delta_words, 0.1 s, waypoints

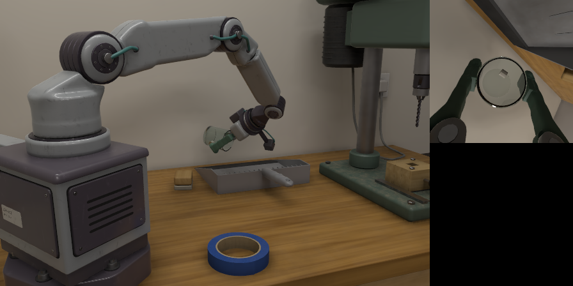R 22 276 1105, -57 55 62, -58 26 -77, 60. Camera 1275, 0 25 97, 100 1 0

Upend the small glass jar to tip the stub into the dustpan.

R down 2 tipaway 8 tipleft 11 close 10
